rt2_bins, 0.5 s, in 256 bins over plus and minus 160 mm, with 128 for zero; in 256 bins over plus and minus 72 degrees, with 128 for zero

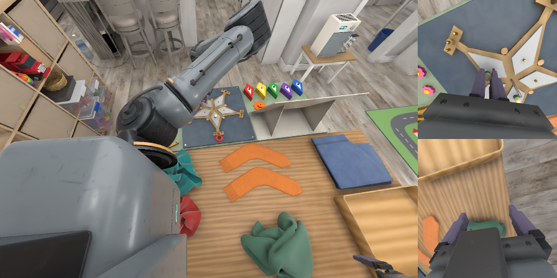R 628 -159 147, 14 2 -99, -2 -100 -2, 94. L 181 665 59, 0 0 -100, 90 -44 0, 15. Base. Head 86 63. Camera 165 63 706, 3 45 -89, 100 -7 0

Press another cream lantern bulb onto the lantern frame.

0 128 128 128 128 128 128 0 137 127 127 128 128 128 255 128 128 128 128 128
